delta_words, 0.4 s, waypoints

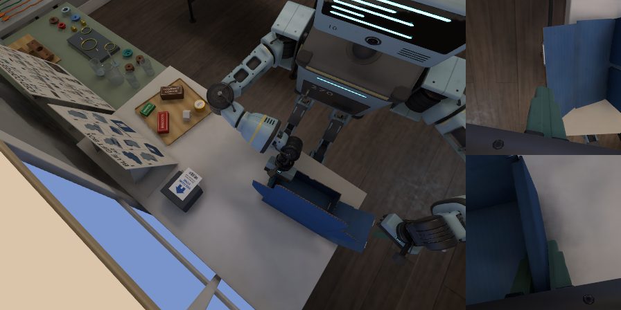R 152 895 252, -22 90 -37, -85 0 52, 13. L 485 805 50, -9 100 4, -64 -9 76, 0. Base. Camera 915, -1 92 40, 100 1 0

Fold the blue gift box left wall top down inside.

R left 1 down 11 tipnear 1 tipleft 1 L right 4 down 42 near 4 tipaway 4 ccw 17 tipleft 2 B500500500
